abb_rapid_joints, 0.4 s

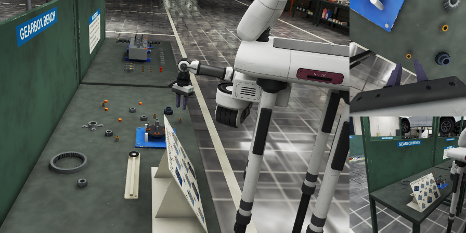R joints 107 95 -83 113 -82 95 -58, 526 -344 99, 0 1 -100, 90 -43 -1, 32. Torso joints 632. Base. Camera 149 1295 786, 22 -89 -41, -96 -27 7
MoveAbsJ [107.3,95.0,-82.7,113.4,-82.1,94.9,-57.8], vmax, fine, tool0;
g_MoveTo 32.4;
Set_torso [632.2];
Set_base [0.0,0.0,0.0];

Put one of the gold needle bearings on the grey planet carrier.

MoveAbsJ [107.7,92.5,-86.4,112.0,-86.2,92.5,-60.1], vmax, fine, tool0;
Set_base [-0.1,0.1,0.0];
